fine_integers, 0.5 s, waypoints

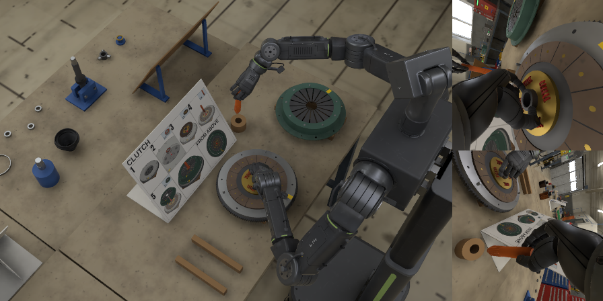R 644 -76 204, 48 13 -87, -26 97 0, 15, tips 15 25 104, 17 53 105, 4 51 105, -10 46 102, -23 48 92. L 442 118 70, 35 16 -92, -37 93 2, 18, tips 14 -19 91, 14 -61 92, 5 -38 53, -8 -35 47, -18 -35 42. Base. Camera -35 920 1752, 32 -43 -85, -82 -58 -2
64357,-7629,20362,-3431,26079,905,1465,1464,2472,10408,1721,5261,10549,362,5132,10511,-1043,4594,10237,-2285,4809,9153,44155,11827,7037,-5118,27051,1253,1847,1429,-1866,9108,1402,-6149,9211,530,-3798,5253,-811,-3548,4716,-1844,-3529,4236,0,0,0

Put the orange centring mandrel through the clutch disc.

60164,-3817,20760,-3433,26078,892,0,1364,4472,9708,1732,3888,10055,412,4545,10212,-1045,4631,10239,-2284,4804,9154,43230,11735,9013,-5107,27083,1307,2364,1440,-1494,9123,1380,-6619,9209,530,-3749,5321,-817,-3560,4710,-1819,-3533,4224,-5,-11,-2
